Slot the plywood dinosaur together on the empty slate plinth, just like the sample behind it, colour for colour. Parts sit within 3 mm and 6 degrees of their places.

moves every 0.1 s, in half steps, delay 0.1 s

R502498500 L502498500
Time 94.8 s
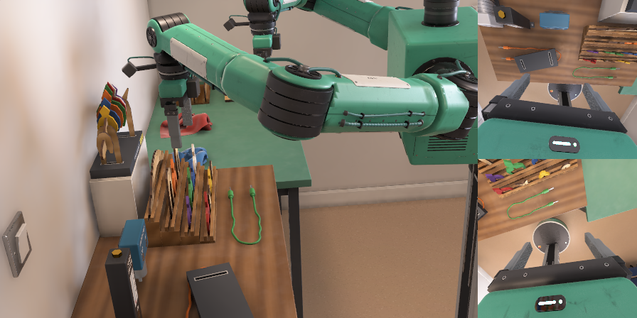C525 R512627642500600500513500599110e553585724 L464622544500600499513501599110e519580469

B500500504
B500500513
B500500526
B500500539
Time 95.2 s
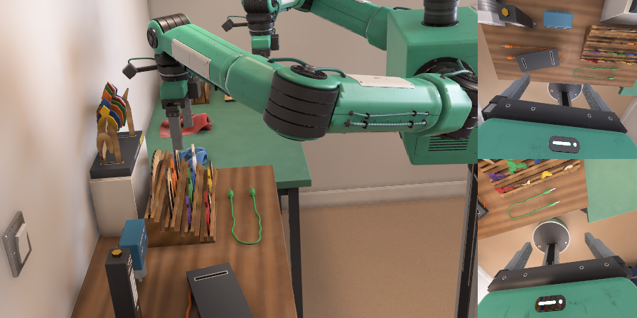C525 R510627639500600500510500599110e550585723 L465622540500600499510501600110e521580467

B500500551
B500500560
B500500566
B500500570
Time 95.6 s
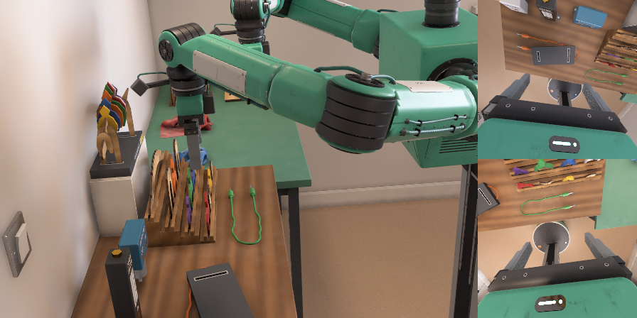C525 R502627620500600500493500600110e530585710 L474622514501600499493501600110e539580453

B500500572
L504498501 B500500572
B500500569
B500500564
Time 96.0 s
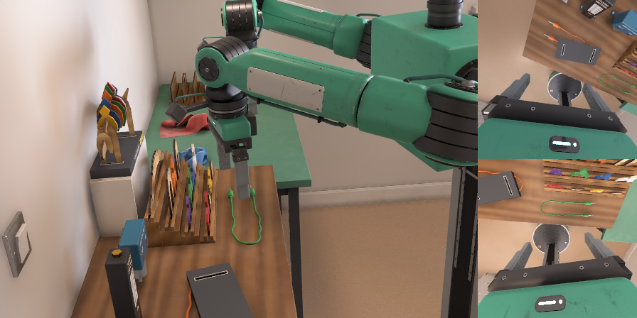C525 R497627592500600500472500596110e504585687 L493622483501600500471501596110e570580438

B500500556
B500500546
B500500535
B500500522
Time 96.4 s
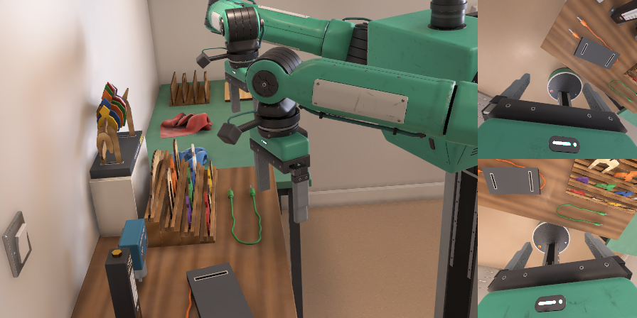C525 R498627571500600500457500590110e488585665 L512622463501600500456500590110e596580431

hold
hold
hold
hold
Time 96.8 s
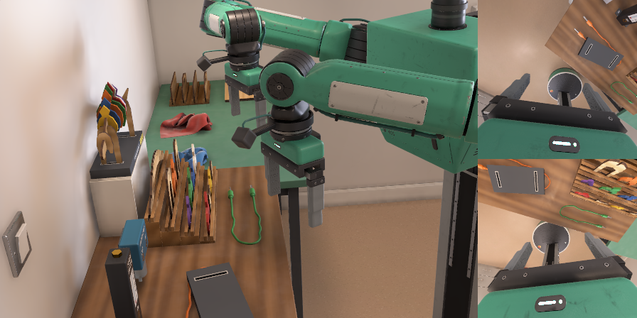C525 R498627568500600500454500589110e485585659 L514622460501600500454501589110e602580430

hold
hold
R494500515500510500495 L526498492
R485502532500520500489 L550498480
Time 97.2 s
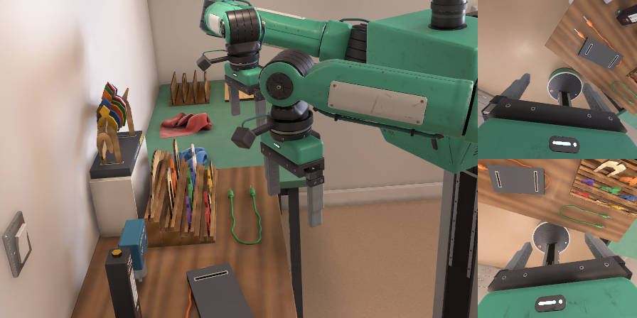C525 R498627569500600500455500589110e485585659 L515622460501600500454501589110e602580430

R479502543500528500500 L571496471
R474502551500534500495 L587496465
R471504554500536500500 L591498462500502500500
R469504554500536502494 L589500461
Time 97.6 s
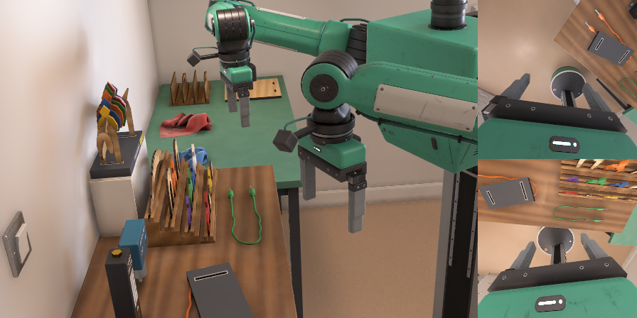C525 R492628579501600500477500597094e488588669 L531622453500600499454501589110e617583425

R467506554500536502500e523508548 L574498467e573514489
R469506554500534500495 L556498477502500500500e556508495
R469504556500534500500 L530498489
R469506556502536500494
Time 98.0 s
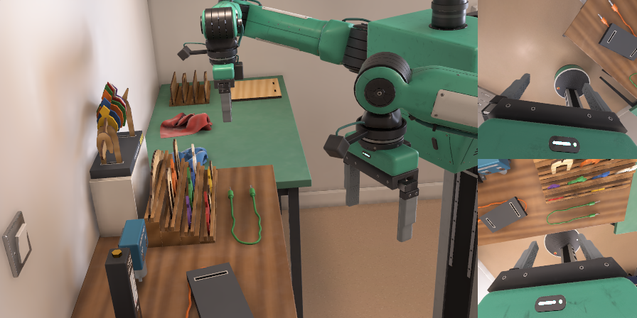C525 R485629591500600500504500600083e493590681 L546622446499600501455499589110e634586422

R467508554502536500500
R469508554500536500495
R471506554500536500500
R471506554500534502495
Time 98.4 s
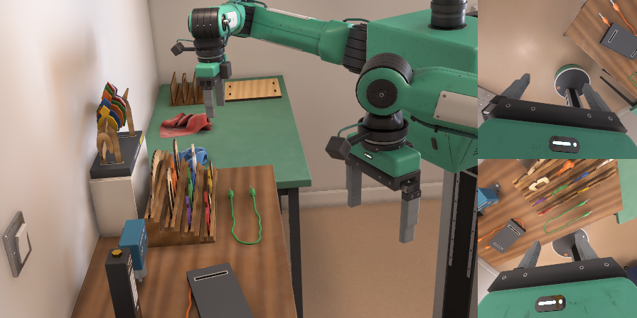C525 R477631603501600500532500595072e499594690 L545622446500600501455500589110e635587422

R469506554500536502500
R469508554500536500494
R469510554500536500500
R470510552500536500495
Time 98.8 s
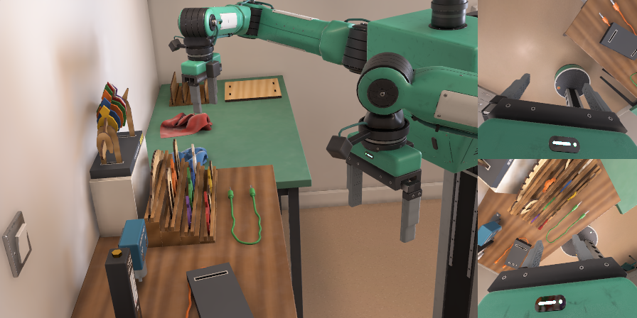C525 R470633615500600500556500583061e505597698 L546622446500600500455500589110e635587422

R471510554500536500500
R471512554502534502494
R469514554502534502500
R469514554500536500495
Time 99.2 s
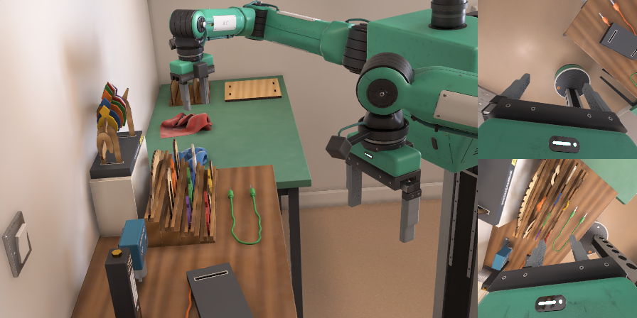C525 R463636627500600500577500564050e510600704 L546622446500600500455500589110e634587422

R471516552500536500500
R471520552500536502494
R469524554500536502500
R469526554500536500495
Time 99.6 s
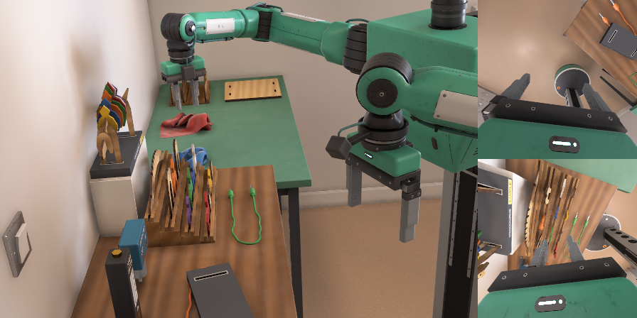C525 R456641639500600500592500540039e515603708 L546622446500600500455500589110e634587422

R469532554500536500500
R471540552500534500500
R474552551500532500500
R475562545502530502500
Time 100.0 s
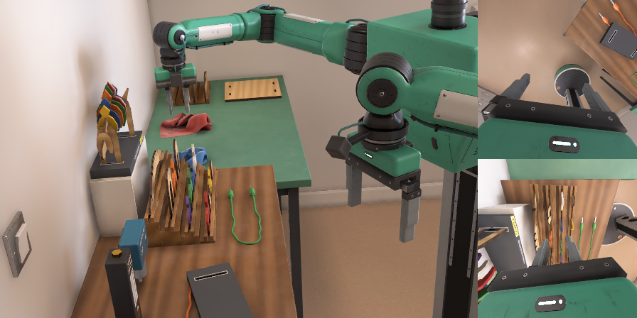C525 R449650651501600500599499514034e519605711 L546622446500600500455500589110e634587422

R483558530502522502500 L504498501
R494546515500512502500
R499532508
R502520502
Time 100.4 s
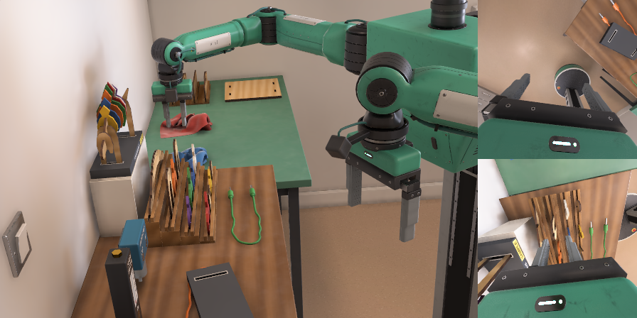C525 R446662657500600500600500500034e521606712 L546622446500600500455500589110e635587422

R502512500500500500500
R502508500
hold
hold
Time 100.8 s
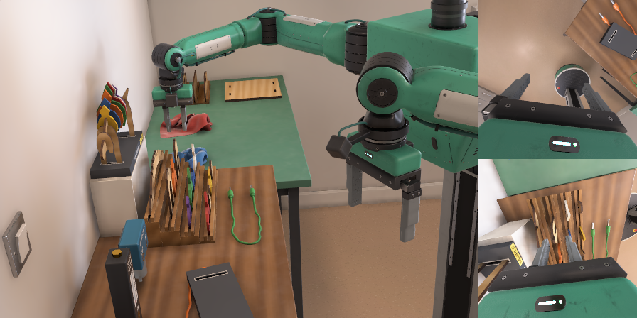C525 R445665657500600500600500500034e521607712 L546622446500600500455500589110e635587422

hold
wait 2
R504496499 L506498499
hold
R504496499
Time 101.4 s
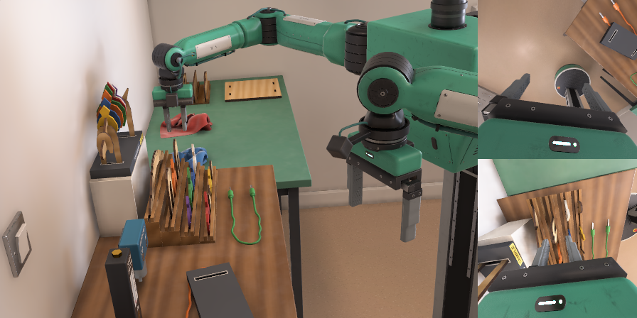C525 R446665657500600500600500500034e521607712 L546622446500600500455500589110e635587422

hold
L502498500
R500502500
R492522497
R487546494500500498500
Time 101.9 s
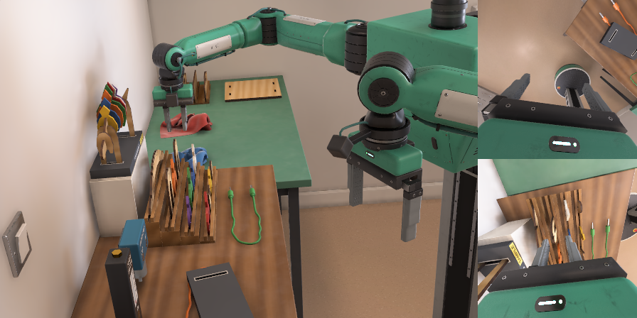C525 R446665657500600500600500500034e521607712 L546622446500600500455500589110e635587422

R489556492
R495554495
R500542500
R502524500
